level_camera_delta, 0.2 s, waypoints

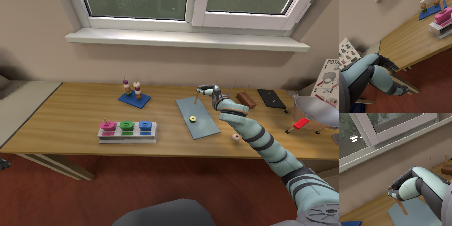R 148 344 436, -73 35 59, 62 -3 79, 0, tips 13 32 104, 18 42 105, 3 43 105. L -495 418 91, 13 99 5, 31 1 -95, 45, tips 13 -10 104, 18 -68 105, 4 -68 105. Base. Head -12 40. Camera 552, 3 76 64, 100 -4 0

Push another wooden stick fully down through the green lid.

R449496483500488500500t501510496i499493497m500497498 L500500500t500500500i500500500m500501500 B500500500
